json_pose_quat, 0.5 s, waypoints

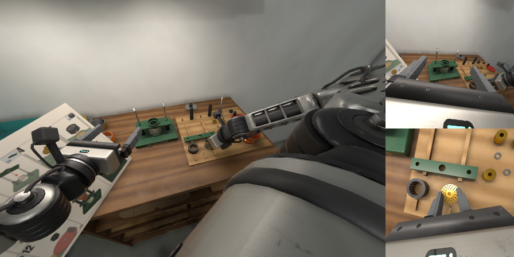R 322 -387 30, 50 -5 -86, -10 -100 0, 32. L 431 -88 241, 63 -76 -17, -77 -64 0, 106. Base. Head -44 44. Camera 99 -57 502, 52 -50 -69, -70 -72 0
{"right": {"position": [0.322, -0.387, 0.030], "rotation": [0.015, 0.964, -0.047, 0.260], "gripper": 0.032}, "left": {"position": [0.431, -0.088, 0.241], "rotation": [0.274, 0.693, -0.322, 0.583], "gripper": 0.106}, "base": [0.000, 0.000, 0.000], "head": [-0.769, 0.768]}

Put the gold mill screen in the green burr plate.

{"right": {"position": [0.322, -0.386, 0.030], "rotation": [0.016, 0.964, -0.051, 0.260], "gripper": 0.000}}
